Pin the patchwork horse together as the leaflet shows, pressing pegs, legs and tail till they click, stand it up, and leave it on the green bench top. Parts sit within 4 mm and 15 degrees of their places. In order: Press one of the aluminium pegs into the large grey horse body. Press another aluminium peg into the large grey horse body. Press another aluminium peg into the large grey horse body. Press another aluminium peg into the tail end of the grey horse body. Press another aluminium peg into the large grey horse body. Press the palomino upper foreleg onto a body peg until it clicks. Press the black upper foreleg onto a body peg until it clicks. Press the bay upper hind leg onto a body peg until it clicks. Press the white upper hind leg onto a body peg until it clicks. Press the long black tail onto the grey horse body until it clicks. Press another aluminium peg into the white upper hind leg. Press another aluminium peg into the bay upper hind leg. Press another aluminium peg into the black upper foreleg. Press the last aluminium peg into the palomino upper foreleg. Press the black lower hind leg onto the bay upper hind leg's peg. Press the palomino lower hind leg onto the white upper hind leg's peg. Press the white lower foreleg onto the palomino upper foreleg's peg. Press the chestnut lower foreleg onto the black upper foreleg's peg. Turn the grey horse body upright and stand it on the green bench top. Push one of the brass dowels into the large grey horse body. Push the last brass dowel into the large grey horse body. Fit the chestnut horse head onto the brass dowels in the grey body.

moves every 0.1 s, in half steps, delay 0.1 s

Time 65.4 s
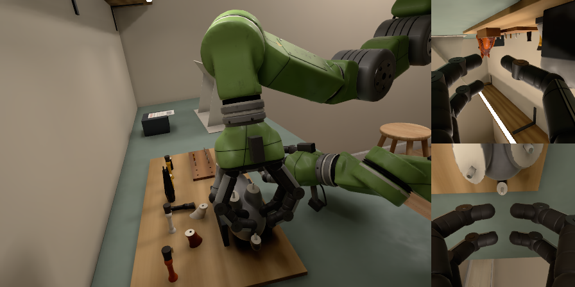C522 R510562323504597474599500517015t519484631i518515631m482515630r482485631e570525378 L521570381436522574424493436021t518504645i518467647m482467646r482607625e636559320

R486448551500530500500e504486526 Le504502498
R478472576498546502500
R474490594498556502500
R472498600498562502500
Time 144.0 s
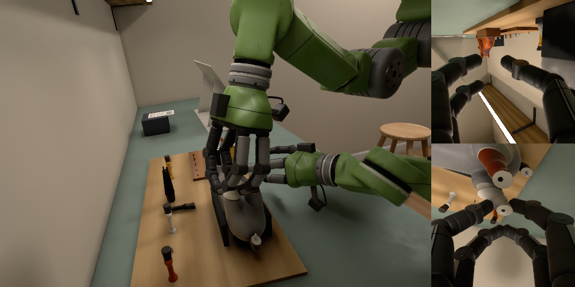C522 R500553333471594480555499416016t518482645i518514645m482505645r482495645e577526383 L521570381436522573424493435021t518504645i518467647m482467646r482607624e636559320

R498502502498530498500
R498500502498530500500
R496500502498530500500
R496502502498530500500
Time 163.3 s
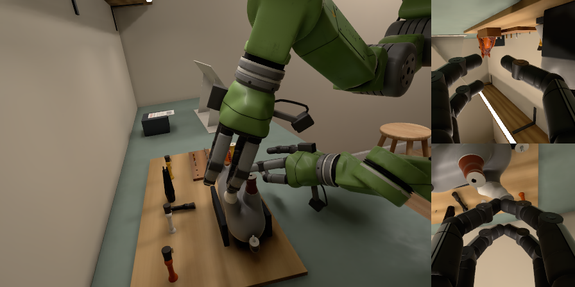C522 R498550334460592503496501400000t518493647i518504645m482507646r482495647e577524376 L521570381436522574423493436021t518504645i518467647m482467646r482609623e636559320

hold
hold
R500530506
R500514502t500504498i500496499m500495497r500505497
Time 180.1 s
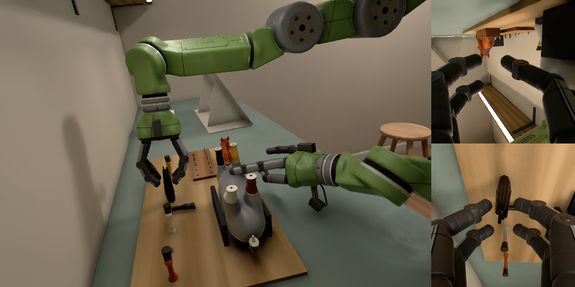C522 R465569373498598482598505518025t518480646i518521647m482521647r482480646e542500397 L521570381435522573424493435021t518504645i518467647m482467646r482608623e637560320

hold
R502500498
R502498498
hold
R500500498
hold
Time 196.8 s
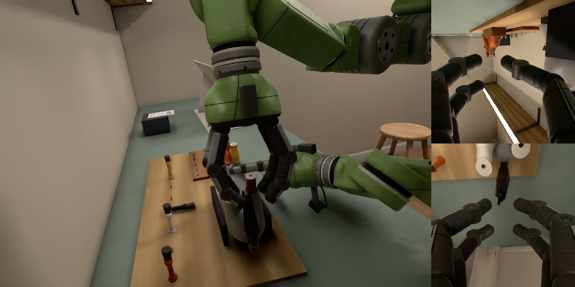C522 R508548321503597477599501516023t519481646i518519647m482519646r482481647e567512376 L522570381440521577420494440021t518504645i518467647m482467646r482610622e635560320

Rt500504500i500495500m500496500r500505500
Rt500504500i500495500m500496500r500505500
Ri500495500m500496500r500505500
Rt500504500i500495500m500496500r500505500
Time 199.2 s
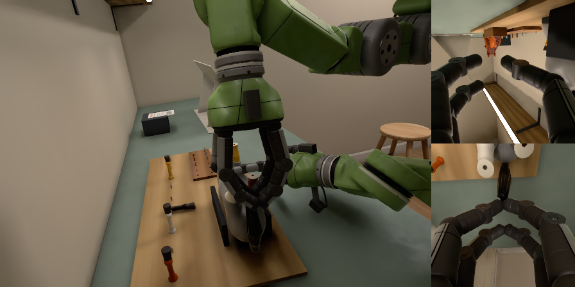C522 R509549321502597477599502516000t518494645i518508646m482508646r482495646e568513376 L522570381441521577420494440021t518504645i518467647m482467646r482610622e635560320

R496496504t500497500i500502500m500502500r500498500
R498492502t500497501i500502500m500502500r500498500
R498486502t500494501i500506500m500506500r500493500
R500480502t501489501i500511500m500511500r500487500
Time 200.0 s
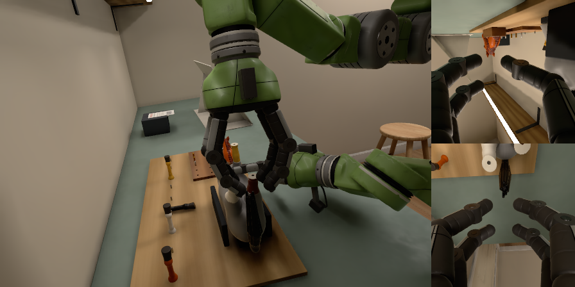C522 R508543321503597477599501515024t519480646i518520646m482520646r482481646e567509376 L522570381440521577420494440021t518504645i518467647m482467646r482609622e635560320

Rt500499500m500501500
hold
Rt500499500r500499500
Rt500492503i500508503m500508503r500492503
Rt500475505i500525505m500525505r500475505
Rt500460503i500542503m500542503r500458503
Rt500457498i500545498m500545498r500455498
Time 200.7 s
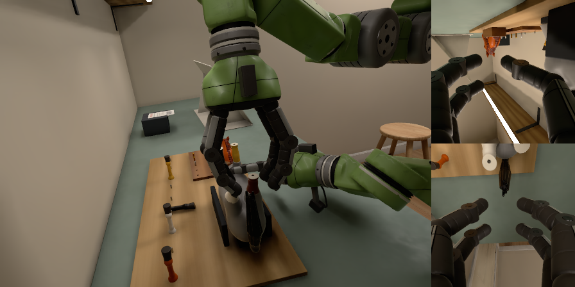C522 R508543321503597477599501515042t519471649i518529649m482528649r482472649e567509375 L522570381440521577420494440021t518504645i518467647m482467646r482609622e635560320

Rt500469495i500532495m500532495r500468495
hold
hold
hold
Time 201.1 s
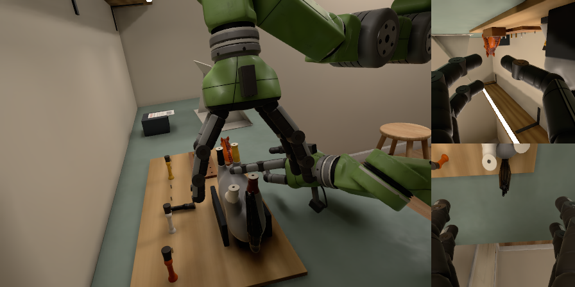C522 R508543321503597477599501515126t519427647i518572647m482572648r482428648e567509375 L522570381440521577420494440021t518504645i518467647m482467646r482609622e635560320

hold
R495500512500506500500t500506500i500497500m500498500r500502500
R490500523500514500500t500513500i500491500m500492500r500508500
R487500535498522502500t500512500i500488500m500488500r500512500
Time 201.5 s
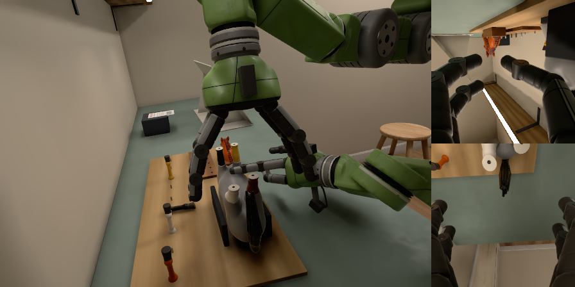C522 R508543322502597477599501514126t519427647i518573647m482573647r482427647e567509376 L522570381440521577420494440021t518504645i518467647m482467646r482609622e635560320

R484500545498526502500t500510500i500489500m500489500r500511500
R480500555498532502500t500506500i500489500m500490500r500510500
R477502560498534502500t500505500i500489500m500489500r500511500
R477502560498536500500t500504500i500489500m500489500r500511500
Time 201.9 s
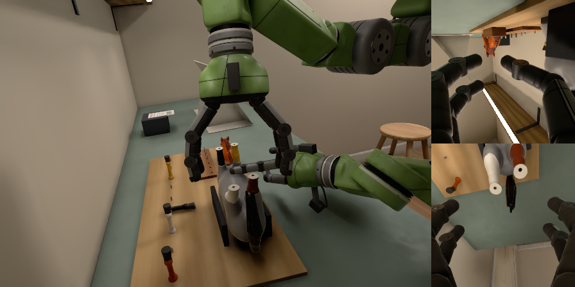C522 R505543331496597475600502495102t519441647i518559647m482560647r482440647e568513381 L522570381440521577420494440021t518504645i518467647m482467646r482609622e635560320

R477502560500536500500t500505500i500489500m500489500r500510500
R477500560500536502500t500507500i500488496m500489498r500511498
R479500559498536502500t500508500i500488492m500489494r500511494
R479500561498536502500t500508500i500488486m500488488r500512489
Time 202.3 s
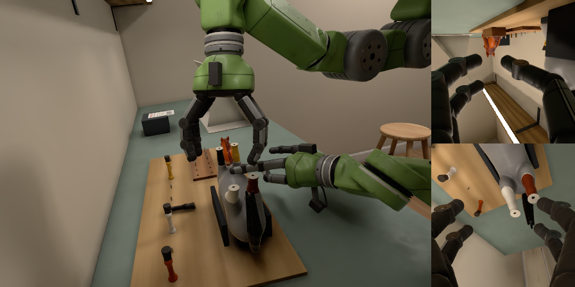C522 R500543344489596476595503468082t519447647i518546646m482547647r482453647e569517387 L522570381440521577420494440021t518504645i518467647m482467646r482609622e635560320

R479502561500536502500t500508497i500489487m500488486r500512486
R477502558500536502500t500508493i500490491m500490489r500511489
R477502558498536502500t500509490i500489496m500490494r500510493
R477500560498536502500t500510488i500490499m500490498r500510498
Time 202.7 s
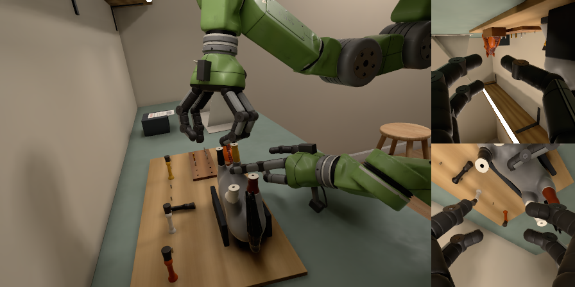C522 R495543357481596479583504444057t519458644i518531632m482531633r482469633e570521393 L522570381440521577421494440021t518504645i518467647m482467646r482609622e635560320

R479500559500536502500t500511490i500488500m500489500r500511500
R477502558500536502500t500509494i500495500m500489500r500511500
R477502558498536502500t500507497i500495500m500495500r500505500
R477504558498536502500t500507499i500497500m500496500r500504500
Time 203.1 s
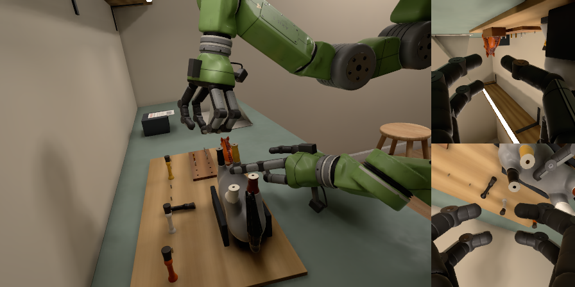C522 R490543370474595484564504423032t519471632i518519631m482520631r482480631e569523397 L522570381440521577421494440021t518504645i518467647m482467646r482609622e635560320

R479508557500536502500t500509500i500497500r500502500
R480512555500534502500t500503499i500496498m500495498r500505498
R480518553500532502500t500510494i500483490m500483490r500517490
R480524551498532502500t500503500i500499500m500500499r500500499
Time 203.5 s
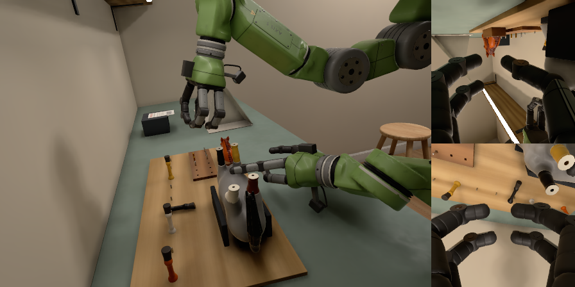C522 R485545382470595490542504409020t519479631i518516631m482516631r482484631e569525401 L522570381440521577421494440021t518504645i518467647m482467646r482609622e635560320

R482530549498530502500t500506499i500494498m500495498r500505498
R482534547500530502500t500501503i500509505m500508505r500491505
R482538545500528502500i500506503
R482540545500528502500m500506503r500494503
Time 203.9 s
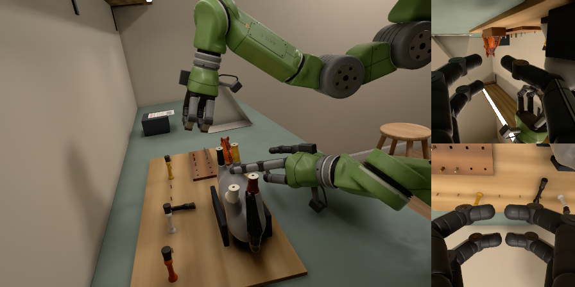C522 R481551393467594496520503402008t519485629i518509628m482510628r482490628e568529404 L522570381440521577421494440021t518504645i518467647m482467646r482609622e635560320

R482540545498528502500m500503501
R482540545498528502500
R482542545500528502500
R482542545500528502500
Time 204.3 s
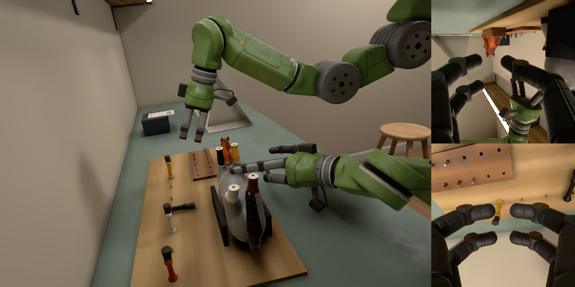C522 R477559403466594502499501400014t519485630i518515631m482515631r482485631e568533407 L522570381440521577421494440021t518504645i518467647m482467646r482609622e635560320

R482540545498528502500
R482540545500528502500
R482538545500528502500
R487530533500522502500 Lr500498502
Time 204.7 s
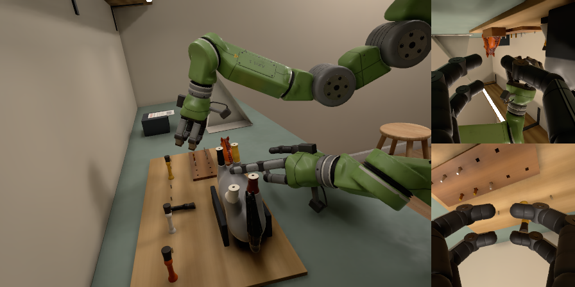C522 R473568414466594508478501402014t519485630i518515631m482515631r482484631e567535410 L522570381440521577421494440021t518504645i518467647m482467646r482609622e635560320

R492522521500514502500
R497522510
R498526502500502500500
R500534500
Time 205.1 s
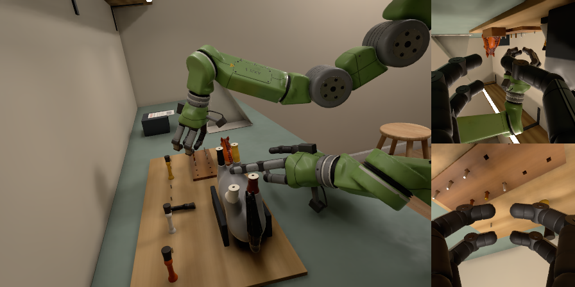C522 R471574419466593512467500406014t519485630i518515631m482515631r482484631e567536411 L522570381440521577421494439021t518504645i518467647m482467646r482609622e635560320

R500538500
R500534500
R500524498
R500512498
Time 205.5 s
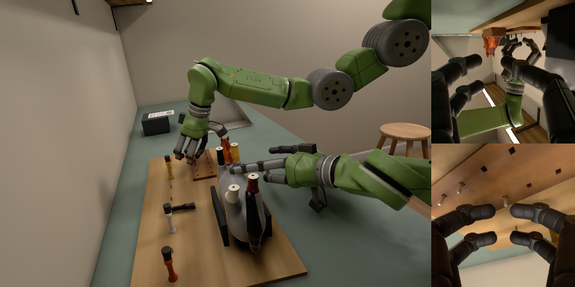C522 R471582419467594512466500406014t519485630i518515631m482515631r482484631e567538411 L522570381440521577421494440021t518504645i518467647m482467646r482609622e635560320

R500508498
hold
hold
hold
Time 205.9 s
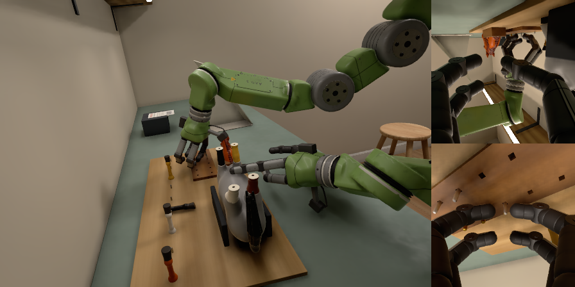C522 R471584419467594512466500406014t519485630i518515631m482515631r482484631e568538411 L522570381440521577421494440021t518504645i518467647m482467646r482609622e635560320

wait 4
R500500496t500506500i500495500m500495500r500505500
R498498496
R498498496i500495500m500495500r500505500
R498500496t500503500i500495500m500495500r500505500
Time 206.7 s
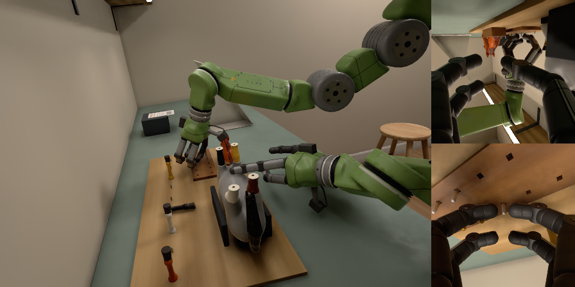C522 R471583419466593512467500406007t519489631i518512631m482512631r482487631e568538411 L522570381440521577421494440021t518504645i518467647m482467646r482609622e635560320

Rt500503500i500495500m500495500r500505500
R498500500t500503500i500495500m500495500r500505500
Rt500499499i500499499m500499499r500501499
Rt500502497i500494495m500495496r500505496
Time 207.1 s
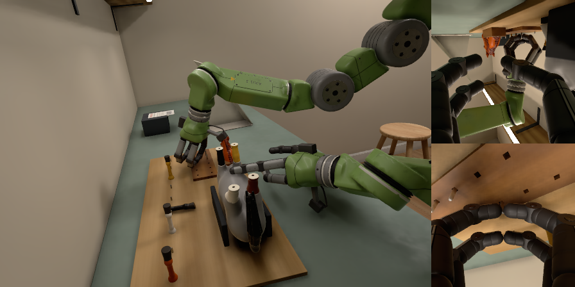C522 R471583418466593512467500406001t519492631i518508631m482507631r482493631e567538411 L522570381440521577421494440021t518504645i518467647m482467646r482609622e635560320

Rt500506495i500489492m500490493r500510493
Rt500509494i500487491m500487491r500513491
Rt500508495i500488493m500489493
Rt500509495i500487493m500488493
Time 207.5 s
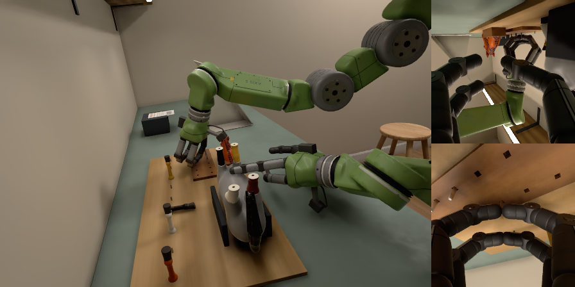C522 R471583418466593512467500406000t519492629i518507629m482506629r482494629e567538411 L522570381440521577421494440021t518504645i518467647m482467646r482609622e635560320

R500496498
R500490498
R500480500
R500476500
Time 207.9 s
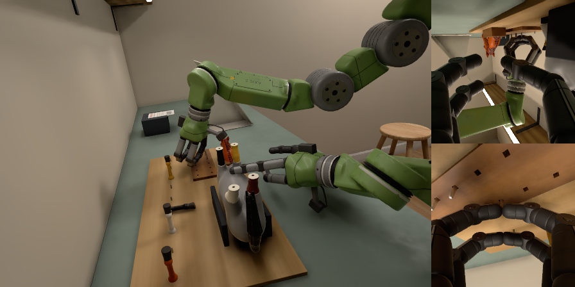C522 R471582418466593512467500406000t519492630i518507630m482506629r482494629e567538411 L522570381440521577421494440021t518504645i518467647m482467646r482609622e635560320

R500474500
R500476498
R500484498
hold
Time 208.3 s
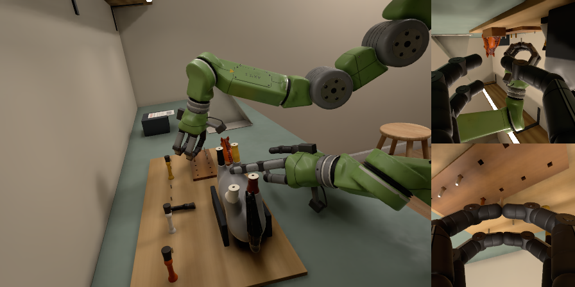C522 R471577418466593512466500406000t519492630i518507630m482506629r482494629e567537411 L522570381440521577421494440021t518504645i518467647m482467646r482609622e635560320

R500500500
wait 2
R500500500
R500490500
R500472500
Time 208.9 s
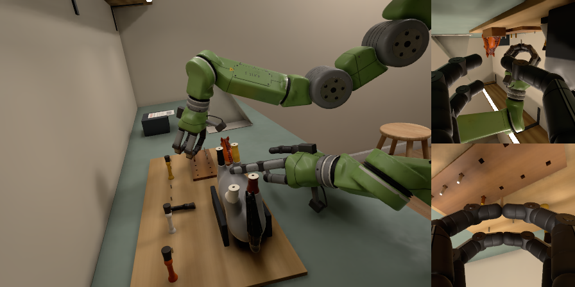C522 R471576418467593512467500406000t519492630i518507630m482506629r482494629e566536411 L522570381440521577421494440021t518504645i518467647m482467646r482609622e635560320

R500450498
R500430496
R506424480
R511432459500498500500
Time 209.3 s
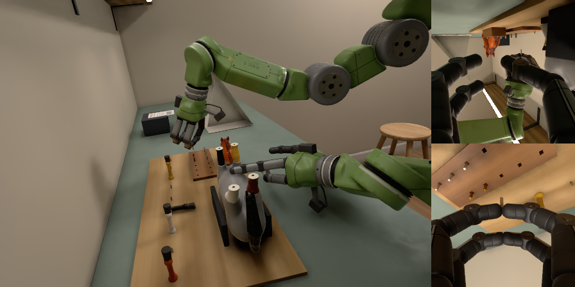C522 R471566418466593512467500406000t519492630i518507630m482506629r482494629e565533411 L522570381440521577421494440021t518504645i518467647m482467646r482609622e635560320

R519446433500496500500
R525462412500494500500
R530472400500494498500e515488457 Le498500500
R530476398500494498500
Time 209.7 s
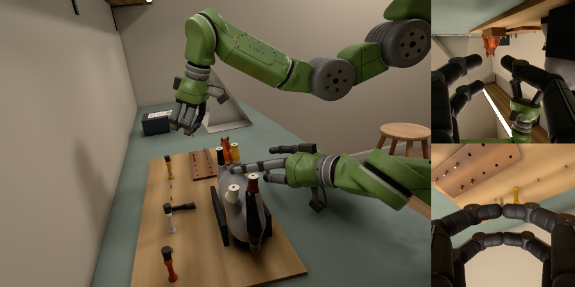C522 R475554405465593511469499405000t519492630i518507630m482506629r482494629e565530405 L522570381440521577421494439021t518504645i518467647m482467646r482609622e635560320

R530476398500494500500
R530476396500494500500
R530476398500494498500
R530476398500494498500
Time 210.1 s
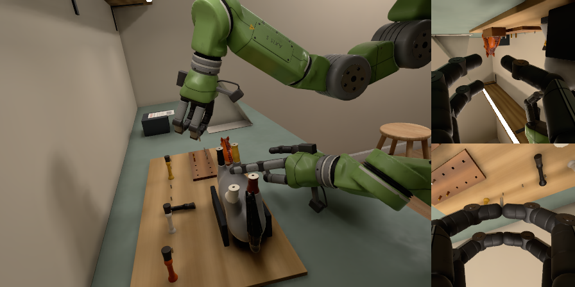C522 R482549383465593510473500404000t519492630i518507630m482506629r482494629e568528395 L522570381440521577421494440021t518504645i518467647m482467646r482609622e635560320

R530476398498494500500
R530476396498494500500
R530476398500494500500
R532478398500492500500
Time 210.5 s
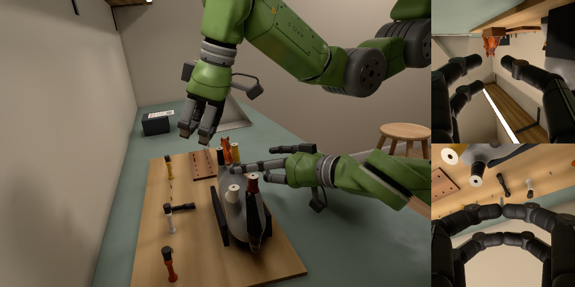C522 R488544361465593508477500403000t519492630i518507630m482506629r482494629e569524385 L522570381440521577421494440021t518504645i518467647m482467646r482609622e635560320

R530480402
R528486406498494498500
R522502428
R511526463500496500500
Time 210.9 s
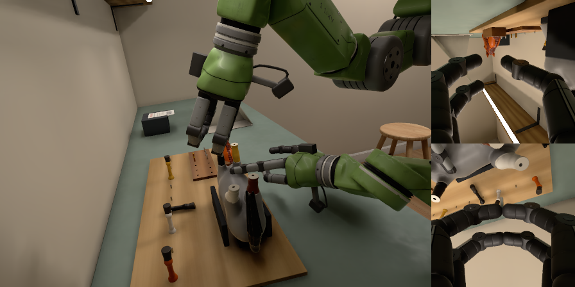C522 R495539337465593506482500402000t519492630i518507630m482506629r482494629e571519373 L522570381440521577420494440021t518504645i518467647m482467646r482609622e635560320

R503538488
R500532500
R500522502
R500514502
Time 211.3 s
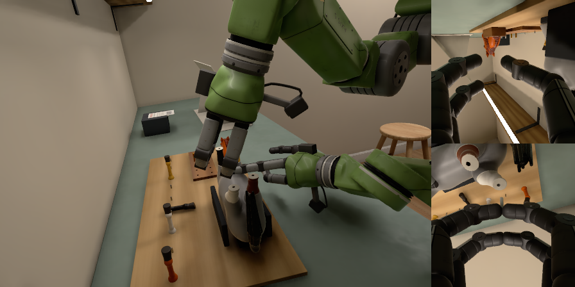C522 R496545334465593506483501401000t519492630i518507630m482506629r482494629e572522372 L522570381440521577420494440021t518504645i518467647m482467646r482609623e635560320

R500508502
hold
hold
hold
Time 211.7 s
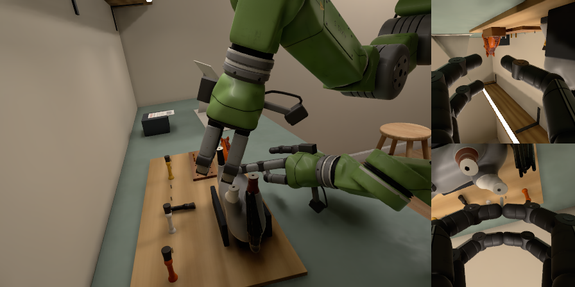C522 R496547334465593506483500401000t519492630i518507630m482506629r482494629e572524373 L522570381440521577420494440021t518504645i518467647m482467646r482609622e635560320

hold
hold
R498500502
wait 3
R506506502
R512508505
R510508503
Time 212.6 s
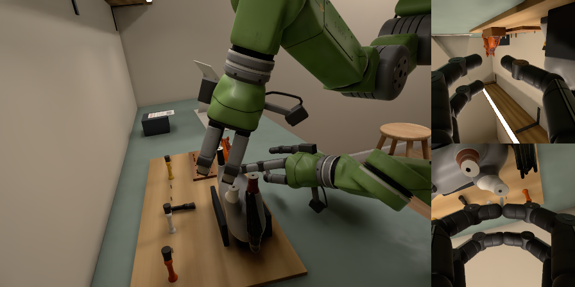C522 R497548334465593506483500401000t519492630i518507630m482506629r482494629e573524373 L522570381440521577421494440021t518504645i518467647m482467646r482609623e635560320

R502506500
R500508500
hold
R500504502
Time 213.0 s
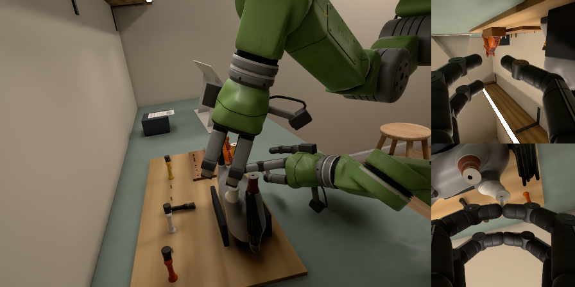C522 R498549334465593506483500401000t519492630i518507630m482506629r482494629e574525374 L522570381440521577421494440021t518504645i518467647m482467646r482609622e635560320

R498506502
R498506502
R500504500
hold
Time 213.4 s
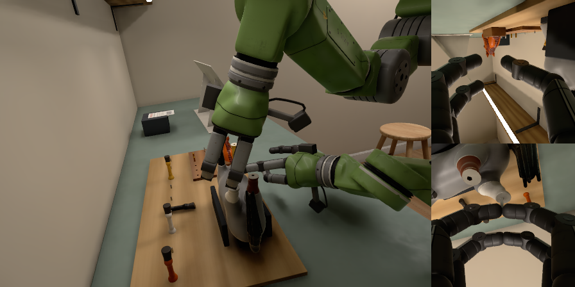C522 R498550334464593506483500401000t519492630i518507630m482506629r482494629e574526374 L522570381440521577421494440021t518504645i518467647m482467646r482609622e635560320

hold
hold
R500508502t500514490i501480486m500481486r500520486
R500510502t499519484i501472476m500473477r500527477
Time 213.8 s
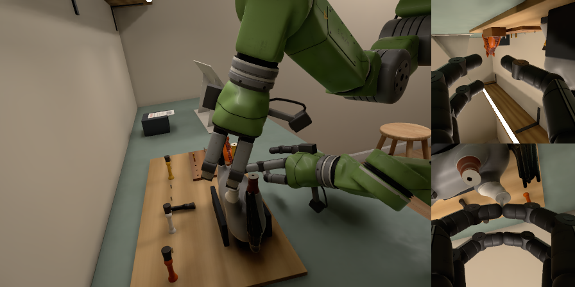C522 R498550334464593506483500401000t519492630i518507630m482506629r482494629e574526374 L522570381440521577420494440021t518504645i518467647m482467646r482609622e635560320

R500512502t499520484m500473476r500528476
R500514502i501471475m500473476
R500514502t501520484
R498510500t502517487i500474479m500476481r500524481
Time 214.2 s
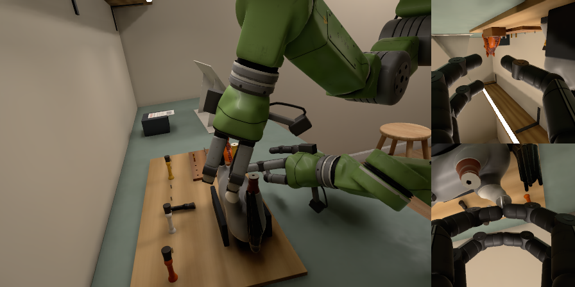C522 R498552335465593506483500401000t517493630i518507630m482505629r482495629e574527374 L522570381440521577420494440021t518504645i518467647m482467646r482609622e635560320

R500514500t502516488i500475481m500477483r500523483
R500512502m500478483
R500512502t500512491i500480487m500482488r500518488
R498514504t500514489i500478484m500480485r500520485
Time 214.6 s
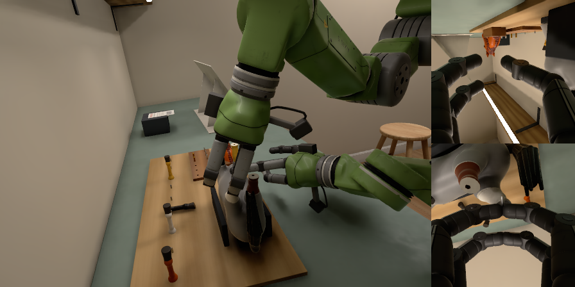C522 R498553334465593506483500401000t519493630i518507630m482505629r482495629e574527374 L522570381440521577420494440021t518504645i518467647m482467646r482609622e635560320

R498516504t500516488i500475481m500477482r500523482
R498518504t500518486i500473478m500475479r500525479
Rt499519484i500471475m500473476r500527475
hold
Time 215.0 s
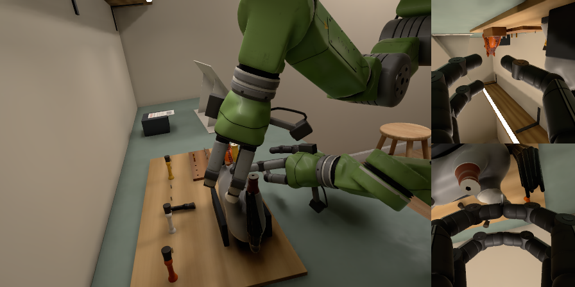C522 R498553335465593506483500401000t519493629i518507630m482505629r482495629e574528374 L522570381440521577420494440021t518504645i518467647m482467646r482609622e635560320

hold
Rt501519485
R496514504t501515490i500476484m500478483r500522483
R496508504t500505497i500490496m500491495r500509495
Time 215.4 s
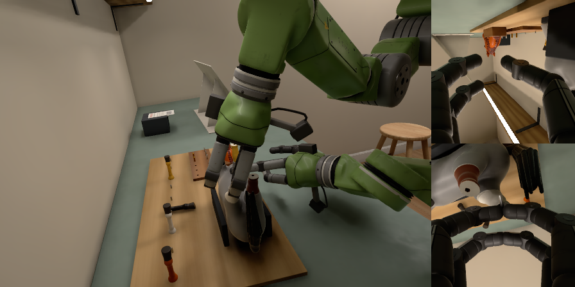C522 R498553334465593506483500401000t518493629i518507630m482505629r482495629e574528374 L522570381440521577420494440021t518504645i518467647m482467646r482609622e635560320

R496502502t500499500i500499500m500499500r500501500
R496500502t500498500i500501500m500501500r500499500
R496496502i500502500m500502500r500499500
R498494502t500498500i500503500m500502499r500498499
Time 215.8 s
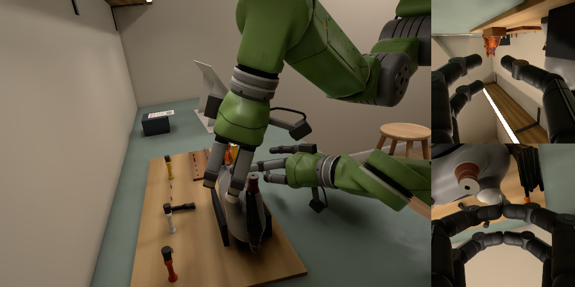C522 R498553335465593506483500401000t518492629i518507630m482507630r482493630e574527374 L522570381440521577420494440021t518504645i518467647m482467646r482609622e635560320

R498492500t500493501i500507501m500508500r500492500
R500490500t500494501
R500488500i500505501
R500488500i500503500m500503501
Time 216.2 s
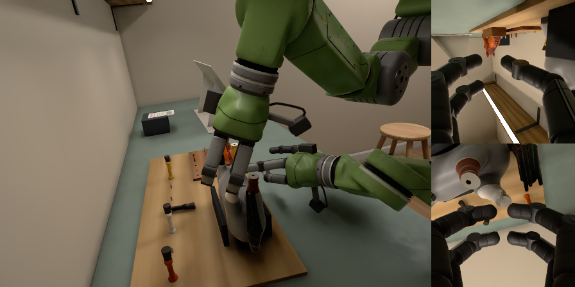C522 R498551335464593506483500401012t518486630i518513631m482513630r482487630e574527374 L522570381440521577421494440021t518504645i518467647m482467646r482609622e635560320

R500486502
R500490502r500499500
Rm500501500
hold
